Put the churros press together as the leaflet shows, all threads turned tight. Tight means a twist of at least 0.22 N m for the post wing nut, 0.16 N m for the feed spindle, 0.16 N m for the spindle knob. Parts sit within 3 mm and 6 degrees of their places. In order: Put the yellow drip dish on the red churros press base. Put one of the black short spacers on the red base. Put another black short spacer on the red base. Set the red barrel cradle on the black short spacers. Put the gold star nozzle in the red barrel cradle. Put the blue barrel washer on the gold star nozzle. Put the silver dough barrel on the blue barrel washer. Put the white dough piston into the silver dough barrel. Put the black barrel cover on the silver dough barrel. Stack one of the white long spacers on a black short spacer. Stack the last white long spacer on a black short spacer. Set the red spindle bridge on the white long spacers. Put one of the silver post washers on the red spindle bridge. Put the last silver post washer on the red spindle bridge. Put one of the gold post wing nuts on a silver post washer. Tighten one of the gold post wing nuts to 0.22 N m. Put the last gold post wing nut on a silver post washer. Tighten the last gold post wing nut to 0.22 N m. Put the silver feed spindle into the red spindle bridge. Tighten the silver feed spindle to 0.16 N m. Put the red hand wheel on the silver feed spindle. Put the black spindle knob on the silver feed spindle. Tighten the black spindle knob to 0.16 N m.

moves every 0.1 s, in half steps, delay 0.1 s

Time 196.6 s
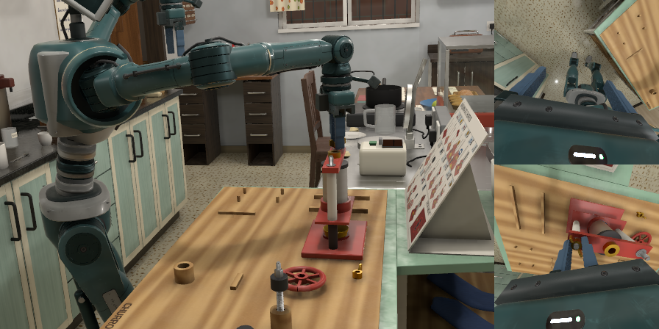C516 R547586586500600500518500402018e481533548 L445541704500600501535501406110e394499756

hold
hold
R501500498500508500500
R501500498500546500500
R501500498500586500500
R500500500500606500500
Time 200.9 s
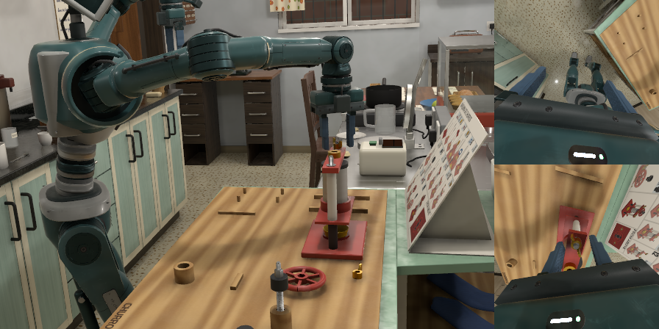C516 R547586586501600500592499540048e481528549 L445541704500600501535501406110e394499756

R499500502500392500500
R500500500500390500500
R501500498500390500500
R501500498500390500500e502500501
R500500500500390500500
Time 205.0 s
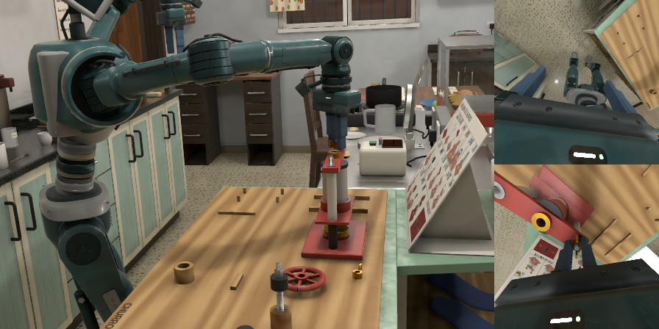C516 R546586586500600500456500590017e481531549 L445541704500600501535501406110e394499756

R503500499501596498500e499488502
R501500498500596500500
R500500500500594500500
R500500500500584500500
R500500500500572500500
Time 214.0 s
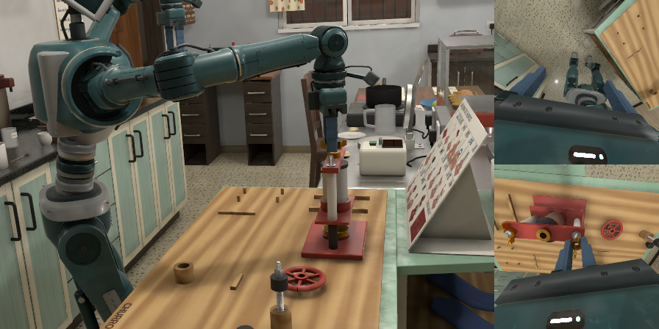C516 R539579553501600501507501400017e467535531 L445541704500600501535501406110e394499756

hold
R500508500
R500518500
R501520498
R501516498
hold
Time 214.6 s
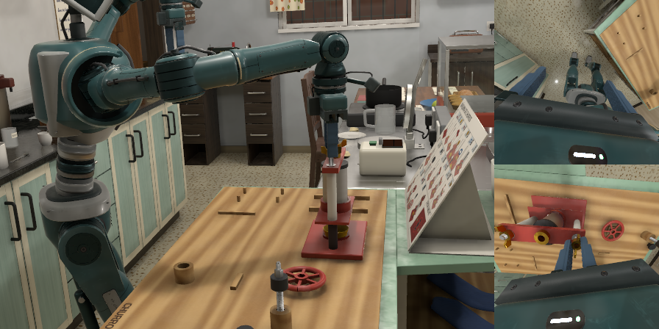C516 R539582553501600501507501400017e467535531 L445541704500600501535501406110e394499756

hold
R500500500
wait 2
R500506500
R500510500
R500512500
R500510500
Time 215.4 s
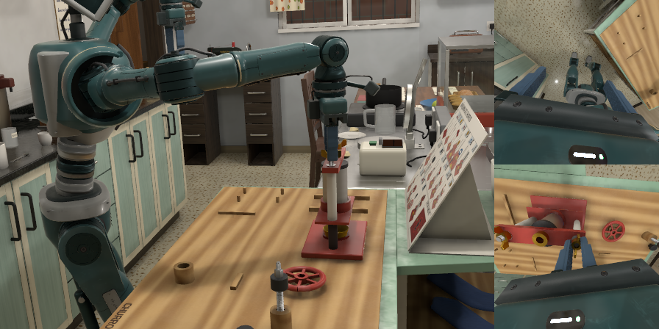C516 R539584553501600501507501400017e467536531 L445541704500600501535501406110e394499756

R500506500
hold
hold
R500504500501544503500e499492502
R500504500502590501500
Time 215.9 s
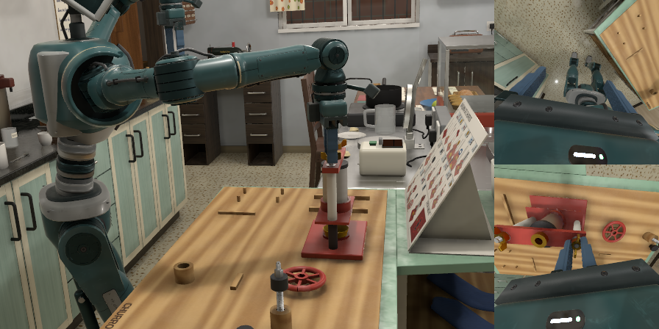C516 R539585553500600501494501400017e467536531 L445541704500600501535501406110e394499756

R500504500500608500500
R500504500502610501500
R500504500502608501500
R500504500500608500500
R500502500500608500500e498496499
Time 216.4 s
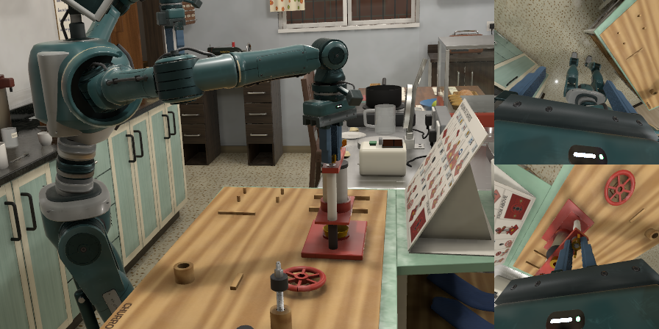C516 R539585553501600501412501452017e466536531 L445541704500600501535501406110e394499756

R500502500502610501500
R502502501503608499500
R502502501500608500500
R502502501500608500500
R502502501501608498500e498494499
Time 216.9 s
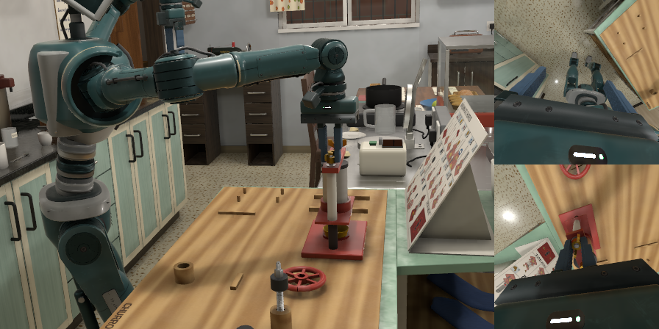C516 R539585553501600500414501550017e466536531 L445541704500600501535501406110e394499756

R502502501501608498500
R502502501500608500500
R502502501500610500500
R502502501501608498500
R502502501501608498500e502496501
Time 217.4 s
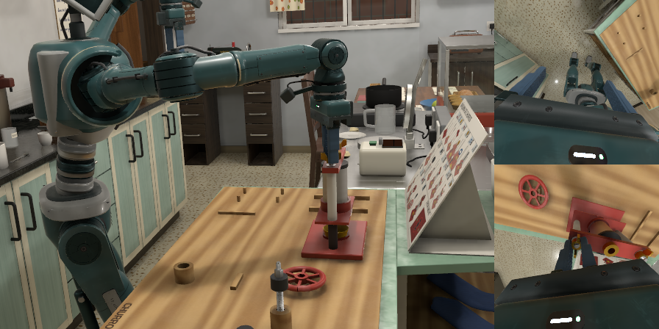C516 R539585553501600500497500600017e467535531 L445541704500600501535501406110e394499756

R503502499500610500500
R503502499500608500500
R503502499501608498500
R503502499500608500500e499494502
R503502499500608500500
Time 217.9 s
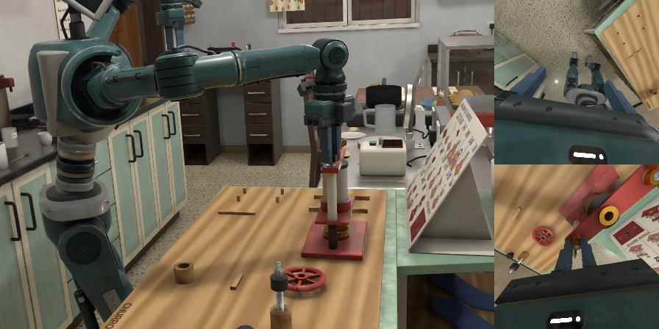C516 R539585553500600500584500555017e467534531 L445541704500600501535501406110e394499756

R503502499500608500500
R501502498500610500500
R501502498500610500500
R501502498500608500500e497492501
R501502498500608500500
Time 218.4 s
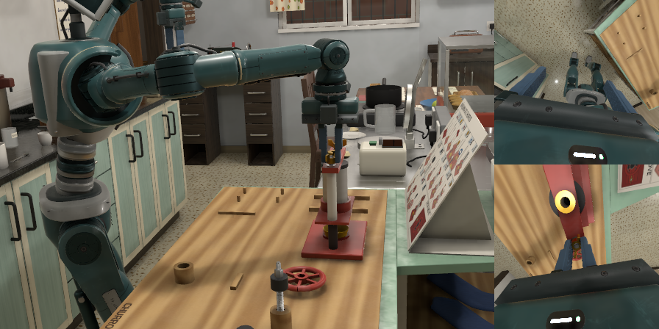C516 R539585553500600500591500458017e467534531 L445541704500600501535501406110e394499756

R501502498500602500500
R501502498500564500500
R501502498500524500500
hold
hold
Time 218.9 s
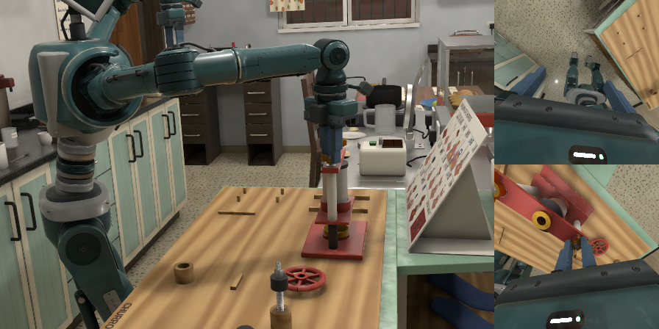C516 R539585553500600501560501420017e467533532 L445541704500600501535501406110e394499756

R501502498500500500531
hold
hold
hold
hold
hold
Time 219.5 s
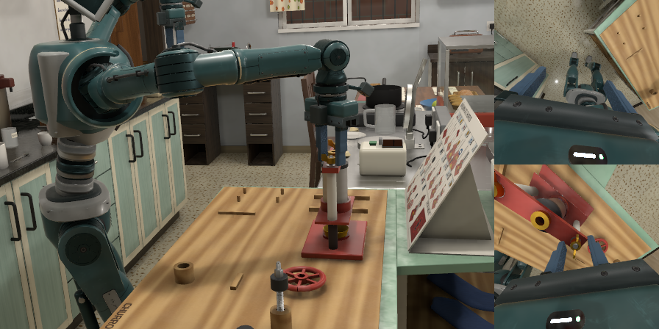C516 R539586552500600501560501420048e467533532 L445541704500600501535501406110e394499756

R499500502500492500500
R499500502500454500500
R500500500500414500500
R501500498500396500500
R501500498500394500500
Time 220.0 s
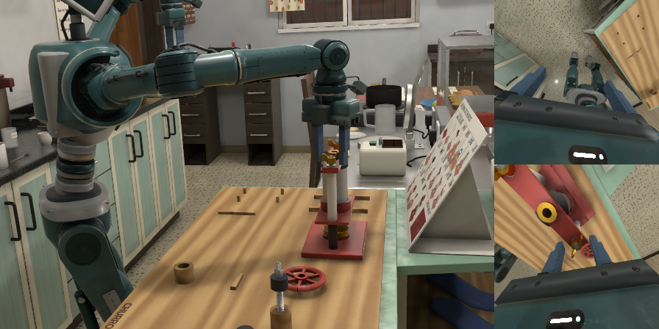C516 R539586553499600500588501453048e467534531 L445541704500600501535501406110e394499756

R500500500500394500500e500496500
R500500500500392500500
R501500503501392498500
R500500500500394500500
R500500500498392499500
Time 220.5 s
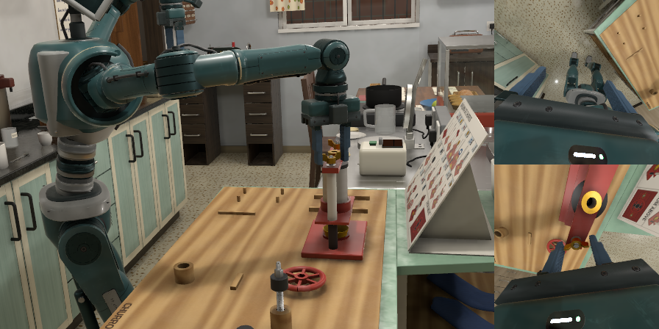C516 R539586553500600500587500549048e467534531 L445541704500600501535501406110e394499756

R502500501500392500500
R500500500500392500500e498498499
R500500500500392500500
R500498500500394500500
R500500500500394500500
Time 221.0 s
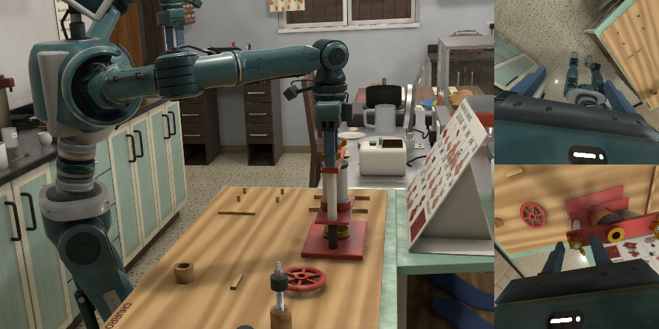C516 R539585553501600500514500599048e467535531 L445541704500600501535501406110e394499756

R499500502500392500500
R500500500500394500500e500496500
R500500500500394500500
R500500500500392500500
R500500500499394502500
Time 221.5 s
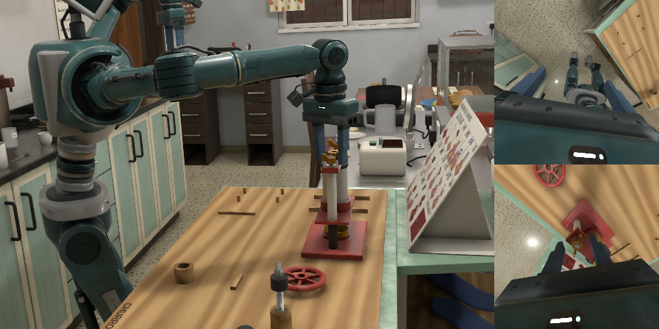C516 R539585553501600500418501557048e466535531 L445541704500600501535501406110e394499756

R500500500499392502500
R500500500500392500500
R498500499500392500500e498496499
R500500500500394500500
R502500501500394500500
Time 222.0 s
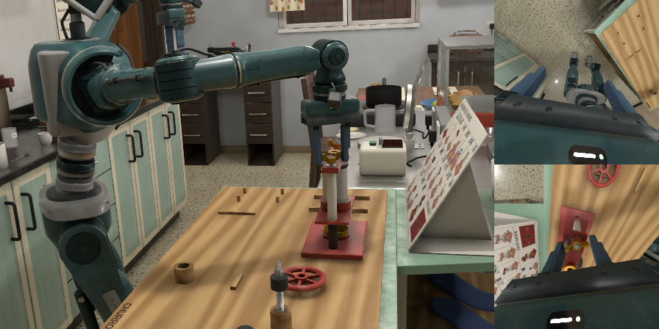C516 R539585553501600500408501460048e467535531 L445541704500600501535501406110e394499756

R500502500500394500500
R500500500500392500500
R498500499500392500500
R500500500500402500500e502498501
R500500500498438499500
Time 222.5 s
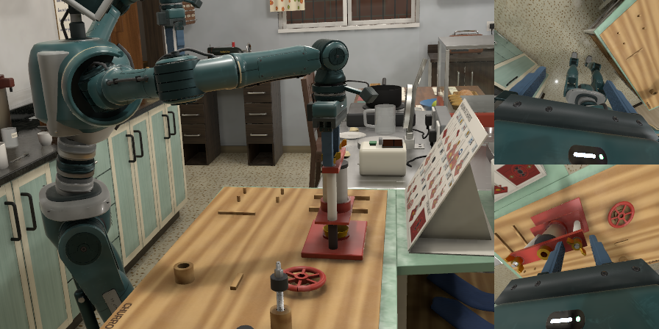C516 R539585553501600501484501401048e467536531 L445541704500600501535501406110e394499756

hold
R500500500500496500500
R500500500500500500461
R500500500
hold
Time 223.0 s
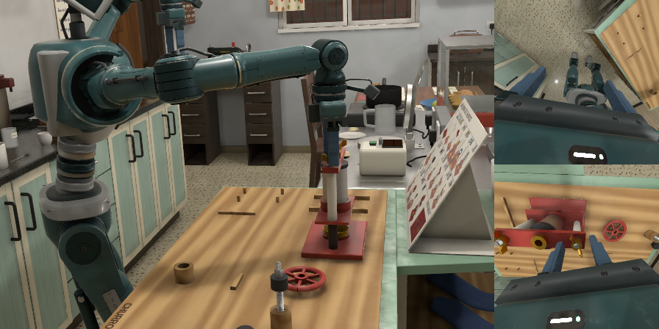C516 R539585553501600500503500400043e467536531 L445541704500600501535501406110e394499756

hold
hold
hold
R500500500500508500500
R500500500500546500500
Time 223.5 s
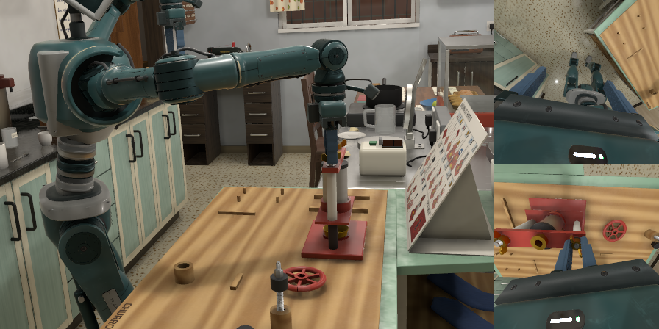C516 R539585553501600500503500400017e467536531 L445541704500600501535501406110e394499756

R500500500502584501500
R500500500502604501500
R500500500500606500500e499492502
R500500500500608500500
R500500500500608500500
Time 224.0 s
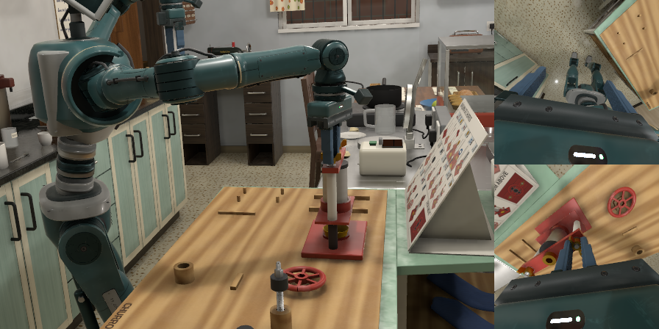C516 R539585553501600500428501431017e467535531 L445541704500600501535501406110e394499756

R500500500500608500500
R500500500500608500500
R502500501500608500500
R502500501501608498500e498494499
R502500501501608498500
